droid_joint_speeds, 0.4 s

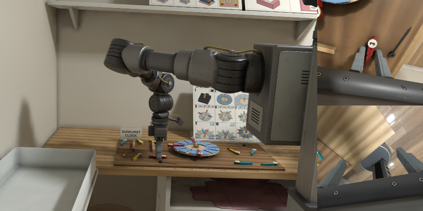R joints 134 43 -118 132 -71 25 -154, 403 -284 258, 0 0 -100, -50 -87 0, 110. L joints 100 61 -125 114 -64 -5 -128, 422 425 27, 0 0 -100, -100 -4 0, 22. Torso joints 711. Camera -963 526 488, 98 -6 -19, -6 -100 5

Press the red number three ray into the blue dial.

[0.00, 0.00, 0.00, 0.00, 0.00, 0.00, 0.00, 0.00, 0.00, 0.00, 0.00, 0.00, 0.00, 0.00, 0.00, 0.93, 0.000]
